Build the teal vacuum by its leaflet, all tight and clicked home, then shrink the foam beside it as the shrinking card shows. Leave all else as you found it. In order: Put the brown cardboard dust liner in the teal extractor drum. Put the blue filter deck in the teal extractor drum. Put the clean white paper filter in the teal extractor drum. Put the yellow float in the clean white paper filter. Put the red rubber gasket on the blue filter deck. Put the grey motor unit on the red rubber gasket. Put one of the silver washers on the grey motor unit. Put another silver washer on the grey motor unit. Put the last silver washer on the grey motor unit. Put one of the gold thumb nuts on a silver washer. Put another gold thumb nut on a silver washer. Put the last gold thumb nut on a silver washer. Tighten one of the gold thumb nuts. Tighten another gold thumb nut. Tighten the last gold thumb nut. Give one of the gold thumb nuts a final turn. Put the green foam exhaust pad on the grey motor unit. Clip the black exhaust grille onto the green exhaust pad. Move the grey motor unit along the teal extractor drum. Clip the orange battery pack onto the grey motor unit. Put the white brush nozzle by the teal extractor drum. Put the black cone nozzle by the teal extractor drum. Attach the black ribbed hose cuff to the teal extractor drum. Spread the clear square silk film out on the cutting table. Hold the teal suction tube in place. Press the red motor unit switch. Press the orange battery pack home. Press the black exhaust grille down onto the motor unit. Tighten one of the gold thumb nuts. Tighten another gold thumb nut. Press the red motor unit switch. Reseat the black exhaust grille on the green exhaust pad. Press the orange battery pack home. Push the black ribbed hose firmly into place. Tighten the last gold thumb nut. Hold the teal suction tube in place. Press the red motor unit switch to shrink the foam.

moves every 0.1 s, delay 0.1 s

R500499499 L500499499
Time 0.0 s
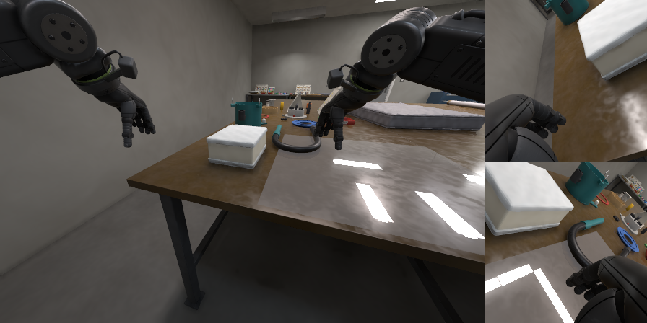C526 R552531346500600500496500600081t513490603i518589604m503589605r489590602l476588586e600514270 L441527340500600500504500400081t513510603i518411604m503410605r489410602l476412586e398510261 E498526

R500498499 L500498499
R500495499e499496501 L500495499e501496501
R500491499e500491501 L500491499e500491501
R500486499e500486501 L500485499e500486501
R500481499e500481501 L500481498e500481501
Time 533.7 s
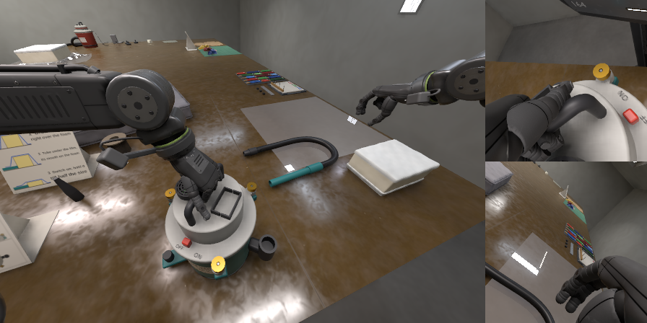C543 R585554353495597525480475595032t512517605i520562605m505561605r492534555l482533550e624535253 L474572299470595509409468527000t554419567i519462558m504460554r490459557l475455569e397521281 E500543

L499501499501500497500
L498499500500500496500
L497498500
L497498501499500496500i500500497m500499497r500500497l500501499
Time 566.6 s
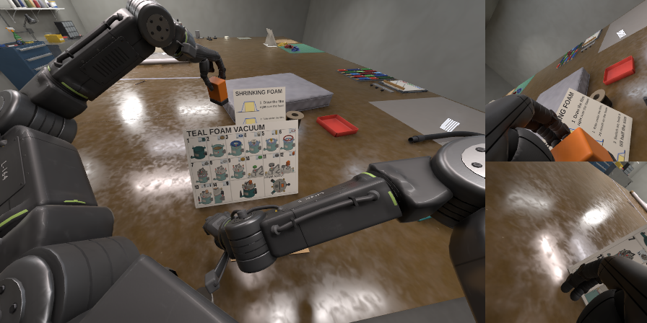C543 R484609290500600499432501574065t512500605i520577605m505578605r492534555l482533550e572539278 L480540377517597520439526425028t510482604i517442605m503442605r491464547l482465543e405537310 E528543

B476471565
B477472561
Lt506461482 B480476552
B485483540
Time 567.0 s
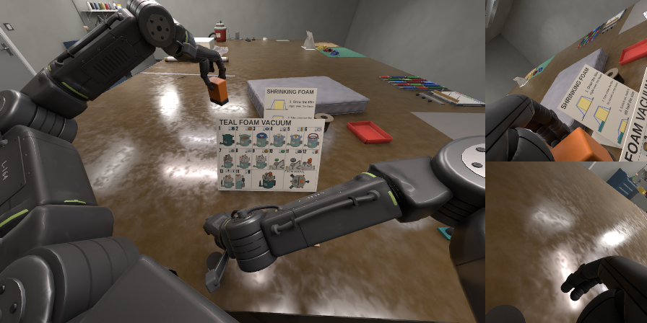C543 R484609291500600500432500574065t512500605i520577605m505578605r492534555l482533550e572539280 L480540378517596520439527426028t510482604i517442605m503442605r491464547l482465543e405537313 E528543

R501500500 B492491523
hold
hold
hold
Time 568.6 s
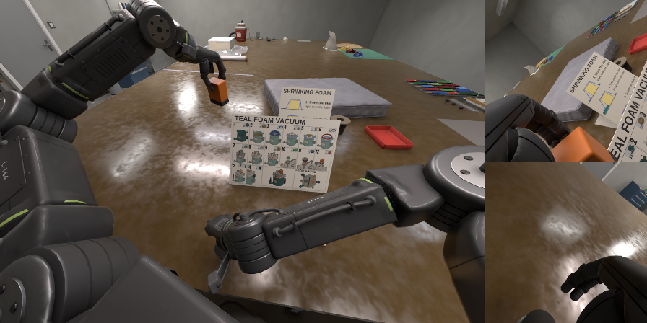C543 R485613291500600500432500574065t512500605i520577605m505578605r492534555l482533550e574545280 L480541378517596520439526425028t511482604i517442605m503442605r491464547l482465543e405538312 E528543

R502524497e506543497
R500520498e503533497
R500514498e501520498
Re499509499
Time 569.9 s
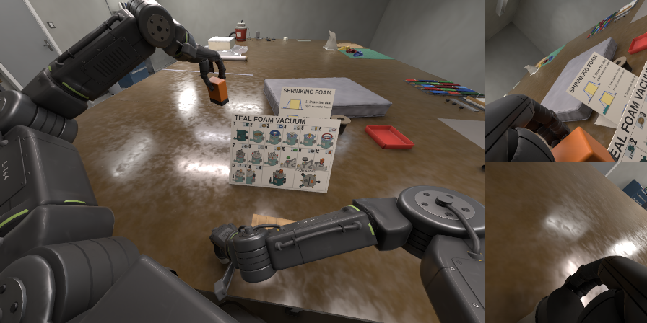C543 R486623290500600500432500574055t513504605i520571605m505573605r492534555l482533550e576562279 L480540378517596520439526425028t511482604i517442605m503442605r491464547l482465543e405538312 E528543

Rt500504500i500494500m500495500
Rt500504500i500495500m500495500
Rt500504500i500495500m500495500
Rt500504500i500495500m500495500
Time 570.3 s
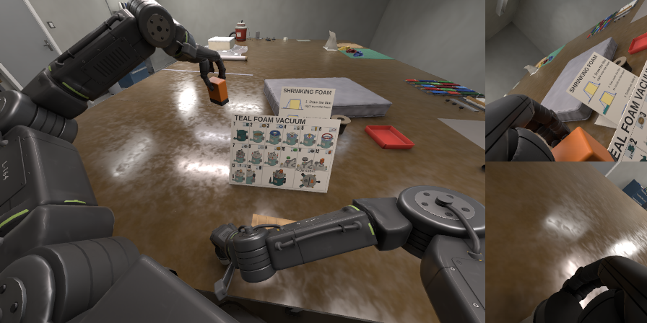C543 R486623290500600500432500574044t513509605i520564605m505566605r492534555l482533550e576562279 L480540378517596520439526425028t511482604i517442605m503442605r491464547l482465543e405538312 E528543

Rt500505500i500495500m500495500
Rt500499500i500501500m500495500
Rm500498500
Rt501516498i499492499m500494498r500500499l500500499
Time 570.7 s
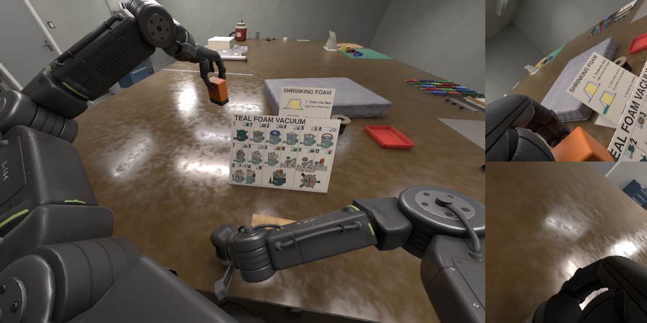C543 R486623290500600500432500574040t512509605i521562605m505562605r492534555l482533550e576562279 L480540378517596520439526425028t511482604i517442605m503442605r491464547l482465543e405538312 E528543

Rt502532492i498484496m499488495r500500497l500500498
Rt502528493i498487497m499489496l501500498
Rt502528493i498487497m500488496l501500498
Rt503529492i498486496m500486495r500500498l501501498
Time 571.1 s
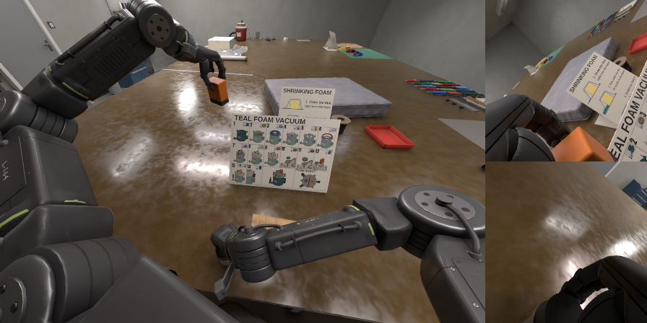C543 R486623290500600500432500574037t512513604i520561605m505562605r492534553l482533548e576562279 L480540378517596520439526425028t511482604i517442605m503442605r491464547l482465543e405538312 E528543

Ri499485496r500500498
R500498499t503530492i498484496m500485495r500500498l500500498 L504498496500502500500
R500488499r500500498l500500498 L523499486500510502500
R504477500501501500500t503531491m500485494r500500498 L544499475499520503500
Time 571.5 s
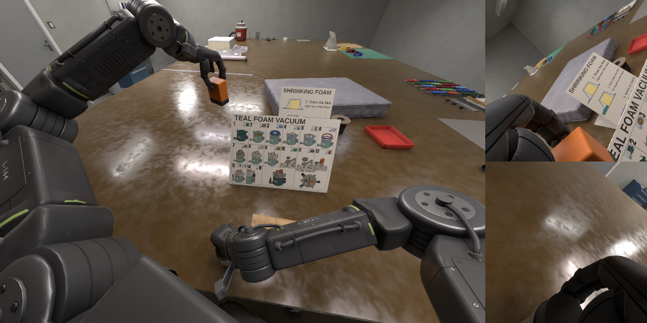C543 R486623290500600500432500574036t512513604i520561605m505562605r492534551l483533546e576562279 L481540378517597520438526426028t511482604i517442605m503442605r491464547l482465543e405538312 E528543

R522469504502504501500t503532490m500484494r500500498l500500498e520475493 L561499467499527504500
R543465510502508501500t503533490i498483495r500501498l500501498e539472483 L567499464499530504500e532486519
R558464514503511501500t504535489i498482495m499483493e551471473 L569499463499531504500e537484520
R564464516503512501500t504538486i498480494m499481492e554472465 L569498463499531504500e542484520
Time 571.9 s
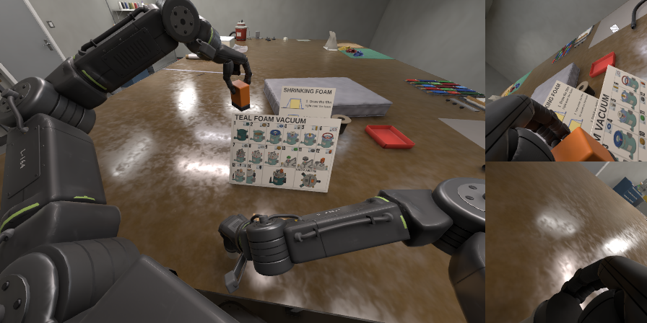C543 R495612293499600502437498577036t512513604i520561605m505562605r492534548l482534544e583555277 L501540368517598513417522448028t511482604i517442605m503442605r491464547l482465543e413534317 E528543

R565465517503513500500t505539485m499480491r500501499l500501499 L568499462498531504500e548488521
R565465517503513500500i497479493 L567500462498531504500e554489520
R565464515503513500500 L568499463498531504500
R566464513504513500500 L568500463499531504500
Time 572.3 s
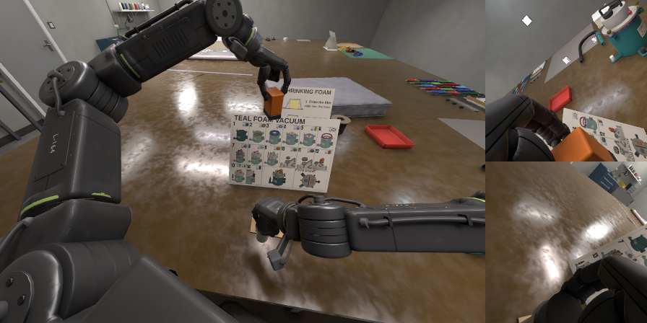C543 R516601299499600505449495586036t512513604i520561605m504562605r492535547l482535543e600546264 L523540355515599505403516481028t511482604i517442605m503442605r491464547l482465543e427529324 E528543

R567464510504513501500 L569499462499530504500
R567464508504513501500 L569500462499530504500
R567463507503513500500 L568500462499530504500e580494499
R567463507503513500500 L564500464499529504500e579491490
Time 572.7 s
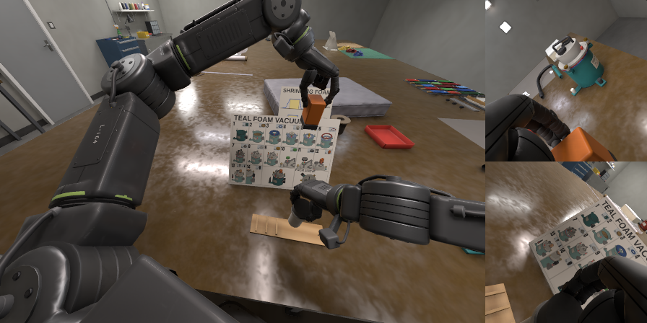C543 R539588303499599510463490592036t512513604i519561605m504562605r492535547l482535542e614540245 L546541343510599499402510517028t511482604i517442605m503442605r491464547l482465543e451528329 E528543

R566463506503513500500 L544500474499520502500e557492489
R565463504504513500500 L522499485e531496493
R564463501504513500500 Le510499497
R563463500504514500500 L498498499500501499500
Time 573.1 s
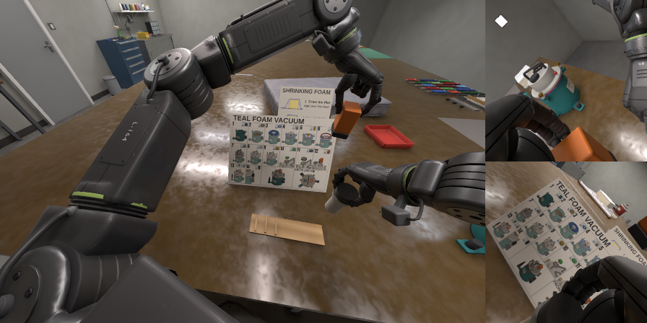C543 R562576306500599514477486596036t512513604i519561605m504562605r492535547l482535542e620537226 L560541335507600496408508538028t511482604i517442605m503442605r491464547l482465543e470525326 E527543

R564463498503514500500
R565463497503514501500t503538486r499501500e503499465
R566463495503514501500 L499499499
R565462494504514500500
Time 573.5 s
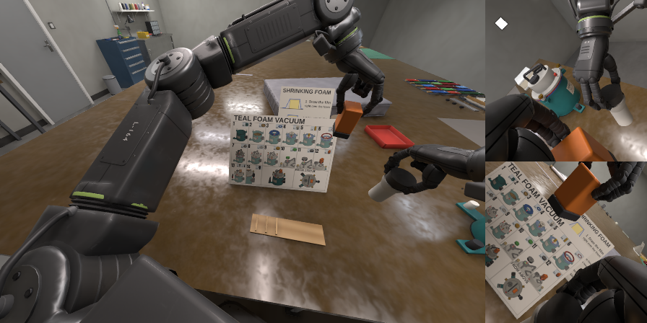C543 R585564305501598518494482598036t512513604i519561605m504562605r492536547l482535542e623538212 L561541335507600496408508539028t511482604i517442605m503442605r491464547l482465543e471525326 E528543

R564462491504513500500
R563462489503513500500
R563463487503514500500
R563463486503514500500
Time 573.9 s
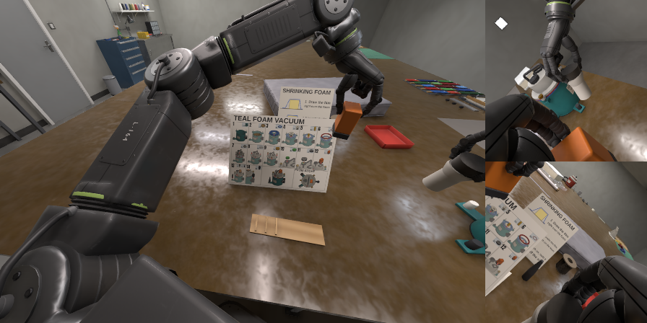C543 R607551303503598522509478597036t511513604i519561605m504562605r491536547l482535542e623539203 L561541335507600496408508539028t511482604i517442605m503442605r491464547l482465543e471525326 E528543

R563463486504514500500e498495492
R560465486504513500500
R541475490
R520486495501505499500
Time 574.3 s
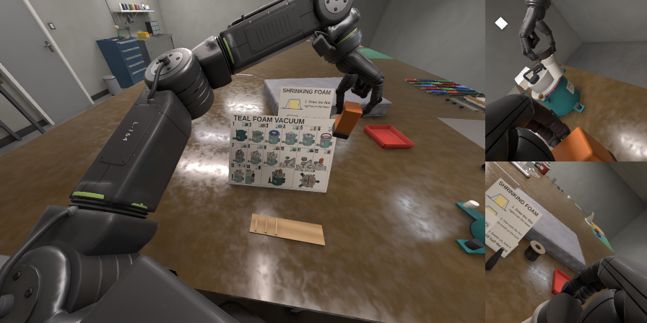C543 R629539298506597525524474594036t511513604i519561605m504562605r491536547l482535542e622538199 L561541335507600496408508539028t511482604i517442605m503442605r491464547l482465543e471525326 E528543

hold
hold
hold
R498499499
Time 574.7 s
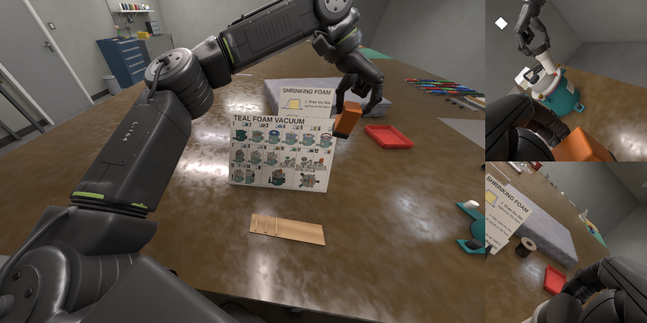C543 R632537298507597525527474593036t511513604i519561605m504562605r491536547l482535542e622537199 L561541335507600496408508539028t511482604i517442605m503442605r491464547l482465543e471525326 E528543

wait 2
R497499499 L497498500
hold
R497498499
hold
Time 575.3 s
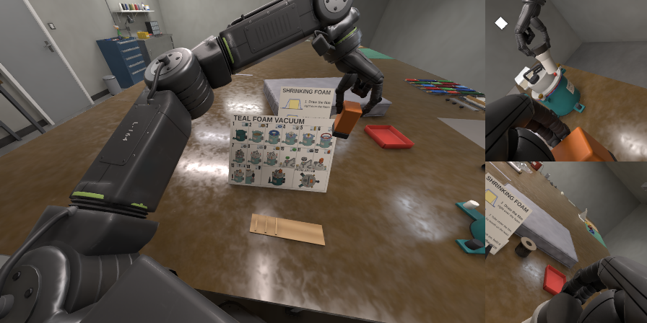C543 R632537298507596525527474593036t511513604i519561605m504562605r491536547l482535542e622537199 L560541336507600496408508539028t511482604i517442605m503442605r491464547l482465543e471525326 E528543

hold
hold
hold
B500496499
B501489496
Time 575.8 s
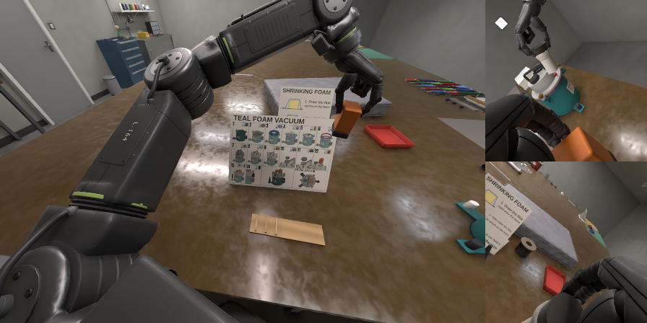C543 R632537298507596525527474593036t511513604i519561605m504562605r491536547l482535542e622537199 L560541336507600496408508539028t511482604i517442605m503442605r491464547l482465543e471525326 E528543

B502481493
B503474491
B504467489
B505460486
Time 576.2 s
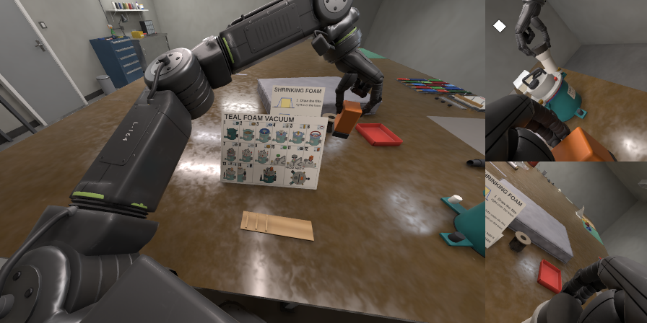C543 R632536298507597525527474593036t511513604i519561605m504562605r491536547l482535542e621537200 L561541336507600496408509539028t511482604i517442605m503442605r491464547l482465543e470525326 E528543

B505455484
B505450483
B505446481
B506442480
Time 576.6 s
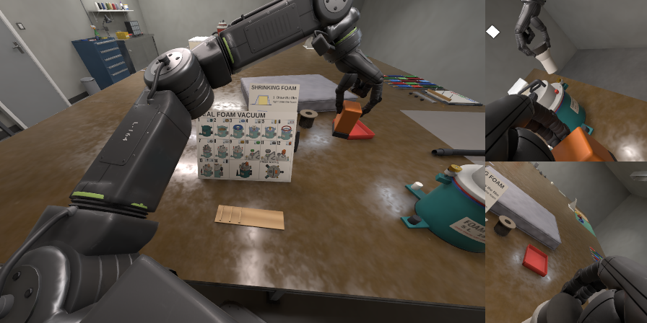C543 R632536297507597525527474593036t511513604i519561605m504562605r491536547l482535542e620537201 L561541335507600496408508539028t511482604i517442605m503442605r491464547l482465543e468525327 E528543

B506440479
B506438479
B506438478
B506439479
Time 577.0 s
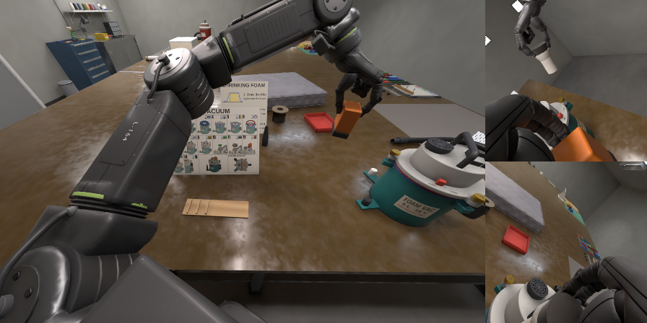C543 R632537298507597525527474593036t511513604i519561605m504562605r491536547l482535542e622537199 L560541335507600496408508539028t511482604i517442605m503442605r491464547l482465543e471525326 E528543

B506441479
B506443480
B505447481
R497499500 B505451483
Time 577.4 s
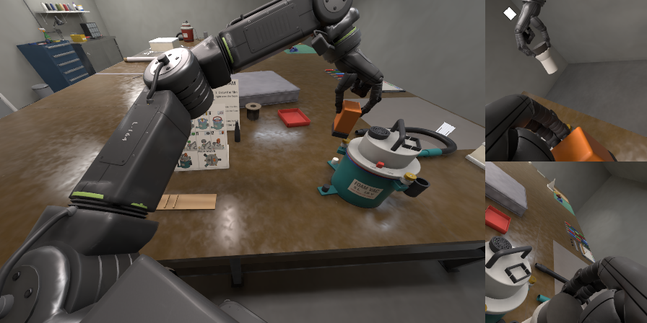C543 R632537298507596525527474593036t511513604i519561605m504562605r491536547l482535542e619537201 L560541336507600496408508539028t511482604i517442605m503442605r491464547l482465543e467525327 E527543

L496499499 B505456485
B504462487
B503469489
B502477492
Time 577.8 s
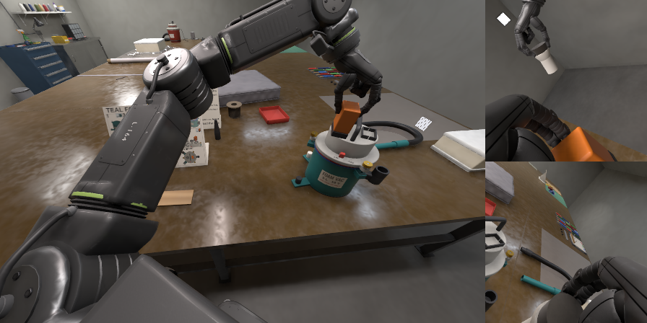C543 R631537298507596525527474593036t511513604i519561605m504562605r491536547l482535542e619537201 L560541336507600496408508539028t511482604i517442605m503442605r491464547l482465543e467525327 E527543

Rt506538486 B502484495
B501491497
B503497498
B510500498
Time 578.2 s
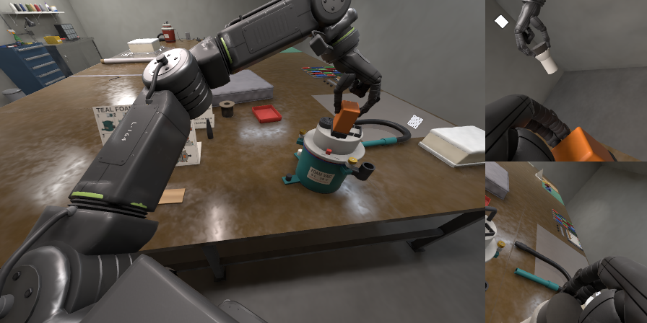C543 R631537298507596525527474593036t512513604i519561605m504562605r491536547l482535542e621537200 L560541336507600496408508539028t511482604i517442605m503442605r491464547l482465543e469525327 E527543

B520499496
B529498493
B537497491
B544497489
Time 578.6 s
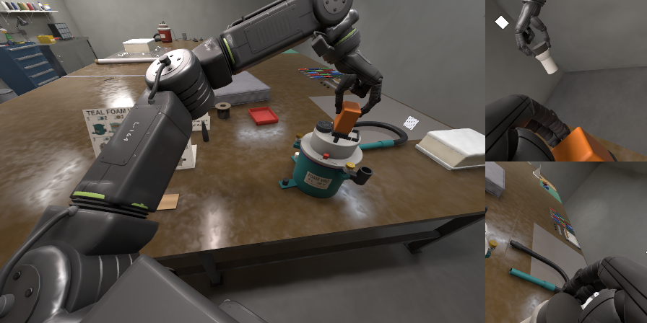C543 R633537298507596525527474593036t512513604i519561605m504562605r491536547l482535542e622537199 L561541336507600496408508539028t511482604i517442605m503442605r491464547l482465543e471525325 E528543

B548496488
B549496488
B549496488
Rt503538486i498478493m501480491 B546496489
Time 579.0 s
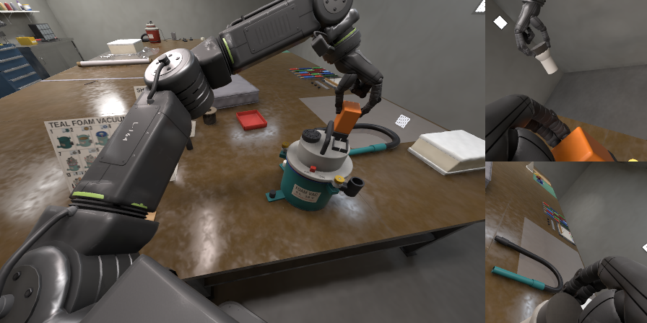C543 R632537298507597525527474593036t512513604i519561605m504562605r491536547l482535542e622537199 L560541335507600496408508539028t511482604i517442605m503442605r491464547l482465543e471525326 E528543

B541497490
B533498492
B525498494
B515498496
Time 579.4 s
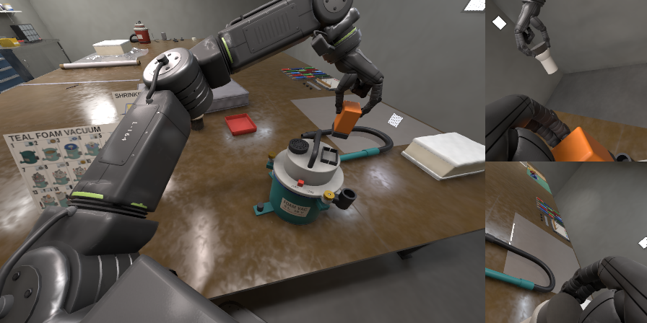C543 R632537297507597525527474593036t510513604i520561605m505562605r491536547l482535542e621537197 L560541335507600496408508539028t511482604i517442605m503442605r491464547l482465543e469525325 E527543

hold
hold
hold
hold
